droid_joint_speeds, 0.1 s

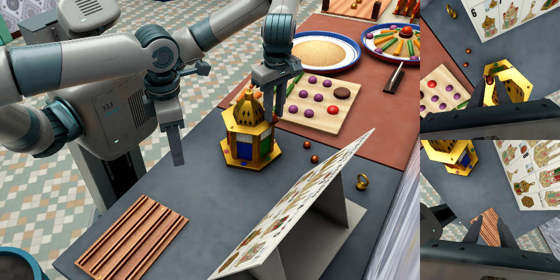R joints 145 26 -114 106 -42 83 12, 467 -96 240, 0 0 -100, 82 -58 0, 42. L joints 129 46 -106 112 -61 92 46, 508 239 153, -1 0 -100, -29 -96 0, 27. Torso joints 487. Base. Camera 939 -449 794, -53 52 -67, 75 66 -8

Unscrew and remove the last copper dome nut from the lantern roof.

[0.00, 0.00, 0.00, 0.02, -0.01, -0.01, 0.01, 0.67, 0.24, -0.05, -0.36, 0.02, 0.09, -0.23, 2.02, 0.88, 0.007, 0.000, 0.000, 0.00]
